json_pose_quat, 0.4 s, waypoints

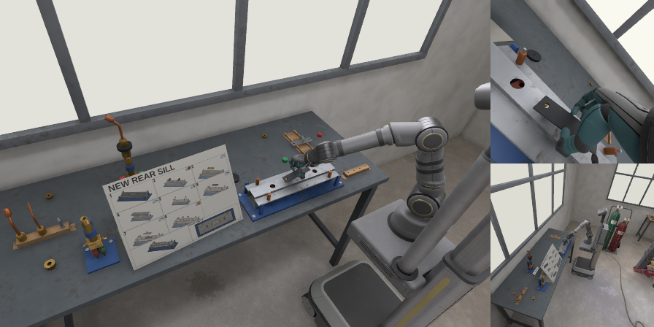R 419 294 103, -1 1 -100, 100 0 -1, 18, tips 14 16 92, 15 55 92, 5 38 53. Base. Camera -245 948 960, 63 -39 -67, -47 -88 7
{"arm": {"position": [0.419, 0.294, 0.103], "rotation": [0.006, -0.708, -0.706, -0.001], "gripper": 0.018, "thumb": [0.014, 0.016, 0.092], "index": [0.015, 0.055, 0.092], "middle": [0.005, 0.038, 0.053]}, "base": [0.000, 0.000, 0.000]}

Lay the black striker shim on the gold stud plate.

{"arm": {"position": [0.424, 0.295, 0.101], "rotation": [0.078, -0.710, -0.695, -0.089], "gripper": 0.003, "thumb": [0.013, 0.018, 0.090], "index": [0.016, 0.048, 0.090], "middle": [0.005, 0.037, 0.054]}}
